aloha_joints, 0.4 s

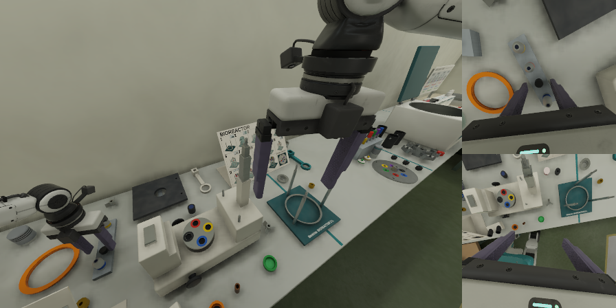R joints 131 43 -96 115 127 -98 73, 336 -162 1160, 0 0 -100, 0 -100 0, 128. L joints 87 59 -113 87 90 -65 28, 471 389 805, 0 0 -100, 0 -100 0, 61. Torso joints 385. Base. Head -9 35. Camera 157 -14 1371, 81 -13 -58, -16 -99 0
[1.524, 1.034, -1.978, 1.518, 1.571, -1.126, 0.486, 0.48, 2.286, 0.755, -1.669, 2.002, 2.209, -1.710, 1.267, 1.00, 0.385, 0.000, 0.000, 0.000, -0.160, 0.616]

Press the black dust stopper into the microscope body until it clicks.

[1.487, 1.017, -1.979, 1.493, 1.563, -1.091, 0.484, 0.30, 2.286, 0.756, -1.669, 2.003, 2.209, -1.710, 1.267, 1.00, 0.385, 0.000, 0.000, 0.000, -0.160, 0.616]
